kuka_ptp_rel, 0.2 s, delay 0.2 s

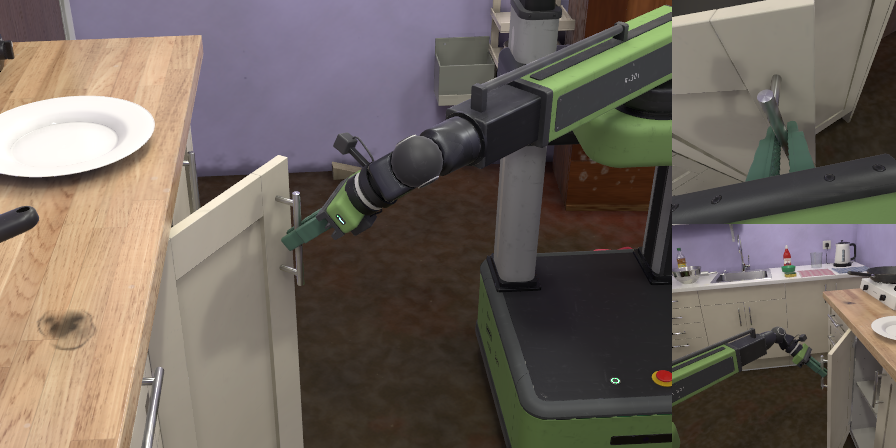R joints 50 111 -47 -69 71, 381 -665 749, -29 -71 -64, -92 38 0, 12. Torso joints 414. Camera 1700 -638 1571, -85 3 -52, 4 100 -2

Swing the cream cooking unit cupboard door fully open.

PTP_REL {A1 -3.71, A2 12.9, A3 -1.14, A4 -4.84, A5 4.49}
GRIP(0.3)
